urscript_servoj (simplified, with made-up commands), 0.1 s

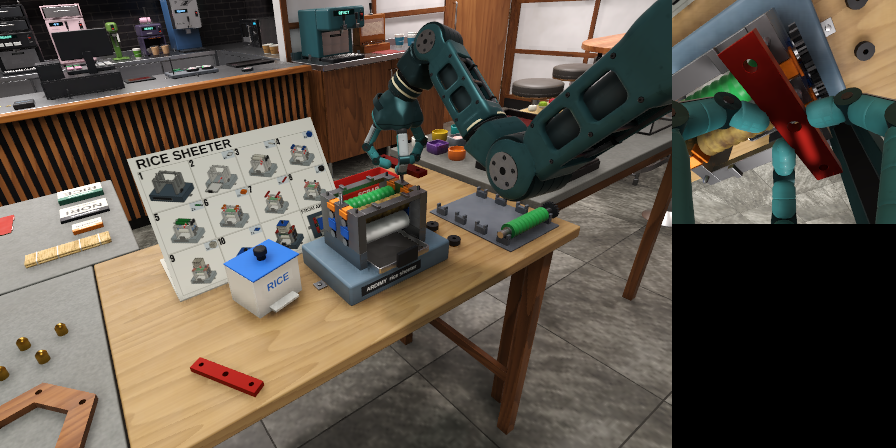R joints 40 35 94 25 -96 149, 497 -288 999, 0 0 -100, -100 -2 0, 27, tips 0 -21 135, 23 13 137, -17 10 136. Torso joints 716. Base. Camera 231 445 1311, 43 -76 -48, -89 -46 -7
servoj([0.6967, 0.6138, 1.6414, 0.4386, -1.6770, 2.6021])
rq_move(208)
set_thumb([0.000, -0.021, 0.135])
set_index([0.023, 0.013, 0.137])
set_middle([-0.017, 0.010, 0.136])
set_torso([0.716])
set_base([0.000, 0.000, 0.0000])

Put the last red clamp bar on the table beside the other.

servoj([0.6303, 0.6141, 1.7086, 0.4491, -1.7420, 2.6229])
rq_move(233)
set_thumb([0.000, -0.016, 0.132])
set_index([0.009, 0.005, 0.129])
set_middle([-0.007, 0.004, 0.129])
set_base([0.000, 0.000, -0.0005])
